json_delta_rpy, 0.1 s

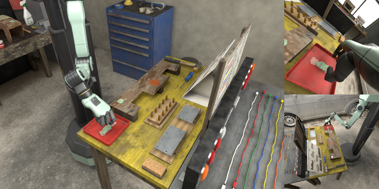R 575 -148 872, 0 -1 -100, 94 34 0, 25, tips 22 26 128, 23 87 130, 8 53 89, -13 48 80. Base. Camera 1271 -412 1628, -63 46 -63, 59 80 -1

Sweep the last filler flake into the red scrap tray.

{"arm": {"position": {"x": -6.5, "y": 11.2, "z": 12.4}, "rotation": {"roll": 0.2, "pitch": 0.0, "yaw": 0.0}, "grip": 0.25}}
